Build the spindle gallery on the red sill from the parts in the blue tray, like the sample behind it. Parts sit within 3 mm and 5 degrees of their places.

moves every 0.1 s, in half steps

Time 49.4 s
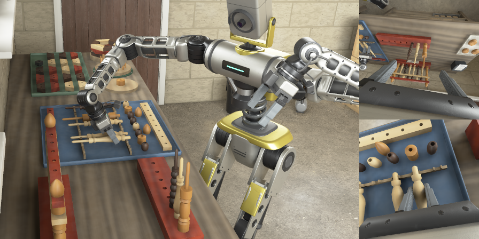C525 R452720665547587514528500404028e458640714 L561632547447585494511500401110e655616557

R520442442485490518500
R534452408476484529500
R545466385468480536500
R552474376465478540500e488488466
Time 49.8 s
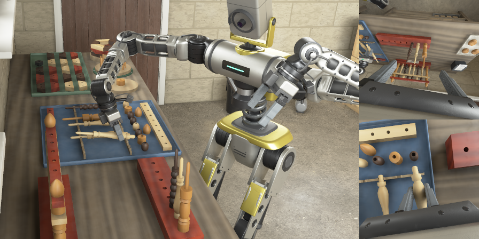C525 R459710647528596503539491408028e458636713 L561632547447585494511500401110e655616557

R554476375465478540500e486488452
R559476376464478542500e485496439
R561476375462476543500e487498424
R563478377462476543500e490504410
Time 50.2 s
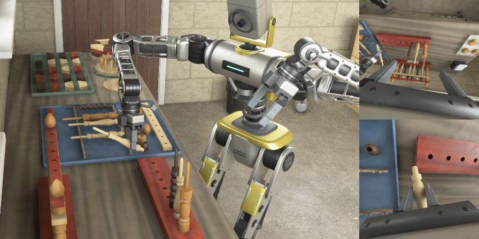C525 R471705621499598479558484420028e454635700 L561633547447585494511500401110e655616557

R566478378464478542500
R567480382462478543500
R568484384462476543500
R568486385462476543500e527532383
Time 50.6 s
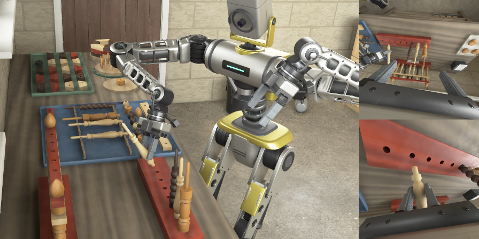C525 R486701595476584452576485436028e455639677 L561632547447585494511500401110e655616557

R569488387463478545500e540532378
R568492390463478545500e550538388
R564498397466478541500e555540403
R545516427474484530500e549538432
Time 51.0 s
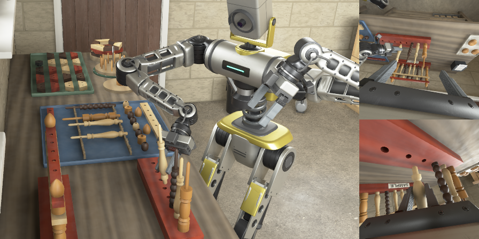C525 R501699572464559427588495453028e465646653 L561632547447585494511500401110e655616557

R524530460485492518500
R507526483493498511500
hold
R498504501
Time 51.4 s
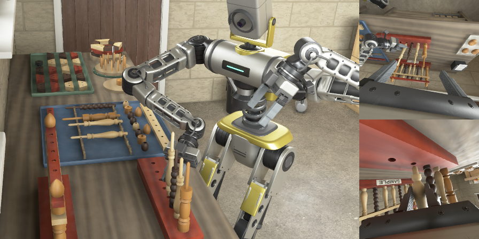C525 R505703566462550422590500457028e470651648 L561632547447585494511500401110e655616557

hold
R498502501
hold
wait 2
R500506500
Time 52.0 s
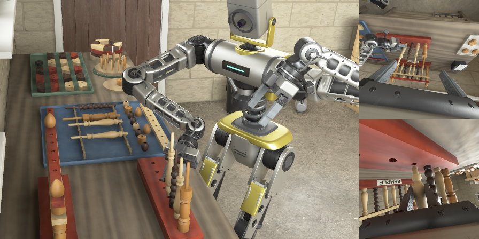C525 R504703566462550422590500456028e470651648 L561632547447585494511500401110e655616557

R498510501
R498514501
R498514501
R500518500
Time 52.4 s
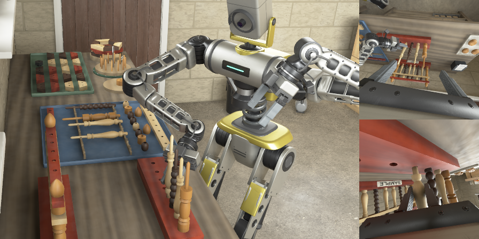C525 R504706566462550422590500456028e470653648 L561632547447585494511500401110e655616557

R500522500
R500522500
R500520500
R500514500
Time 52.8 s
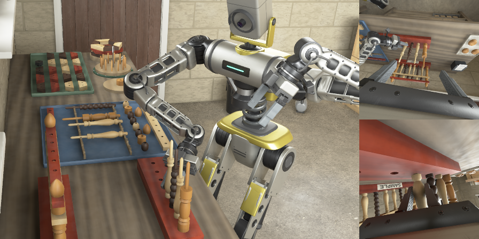C525 R504710566462550422590500456028e471656649 L561632547447585494511500401110e655616557

hold
hold
R498504501501500497514
hold
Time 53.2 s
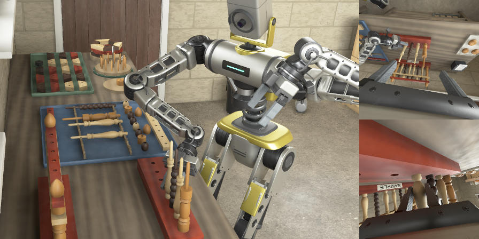C525 R504711567462550422590500456042e471656649 L561632547447585494511500401110e655616557

hold
hold
hold
hold
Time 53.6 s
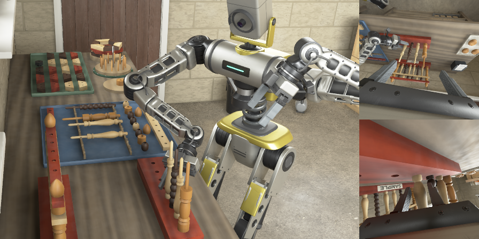C525 R504711566462550422590500456042e471656649 L561632547447585494511500401110e655616557

R508488516e496490499
R515478537e489486506
R512472559505502496500
R499474577511506488500
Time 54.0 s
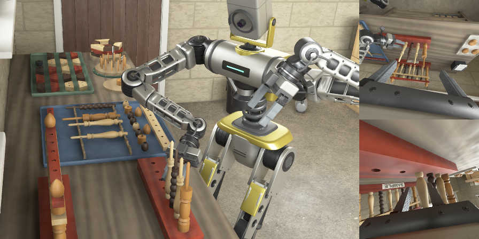C525 R506707576463553424590499455042e469654651 L561632547447585494511500401110e655616557

R471486595519512476500e454474569
R447500609527518467500e446464595
R434504614532520464500e447456616
R432506615535522460500e455450628
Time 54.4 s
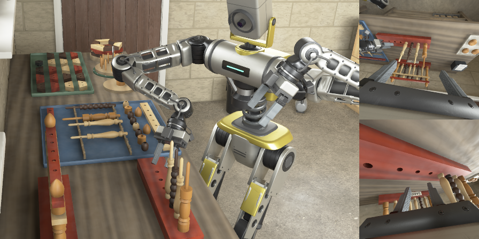C525 R495706599469574441582489443042e458647670 L561632547447585494511500401110e655616557

R432508615535522460500e469448636
R432508615535522460500e483450641
R432506615535520460500e499452638
R434504614533520461500
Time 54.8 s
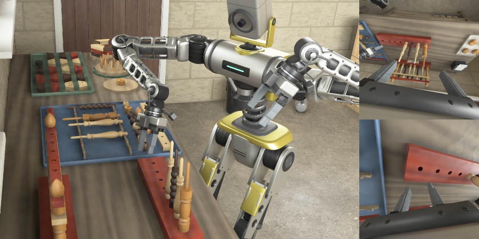C525 R481707623486593465568483428042e454637699 L561633547447585494511500401110e655616557

R434504614533522461500
R434504614533522461500
R433504612533522461500
R433504612533520461500
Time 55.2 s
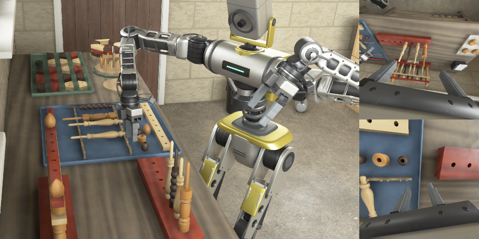C525 R467708647510599489550485415042e460633721 L561632547447585494511500401110e655616557

R435504611533520461500
R437504611533520461500
R436504609534520463500e499496504
R440506603533518466500
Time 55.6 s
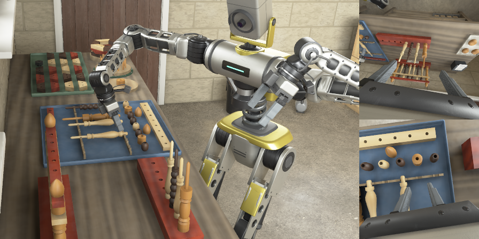C525 R453709670538592507534494406042e463633727 L561632547447585494511500401110e655616557

R455514577525514474500
R471522550518508483500
R485516524
R494506508504500499500
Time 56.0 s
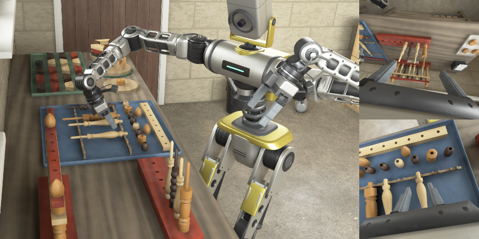C525 R448712680548587514529500404042e462634724 L561632547447585494511500401110e655616557

hold
hold
hold
R501522497500502500500
R501542497
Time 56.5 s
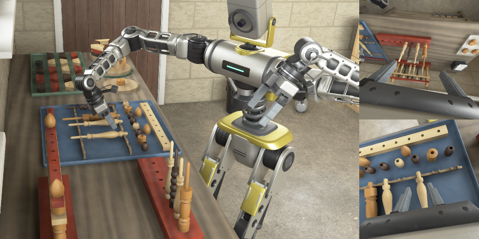C525 R448713680548587514528500404042e461635723 L561632547447585494511500401110e655616557

R499554498
R497550499
R500538500
R500522500
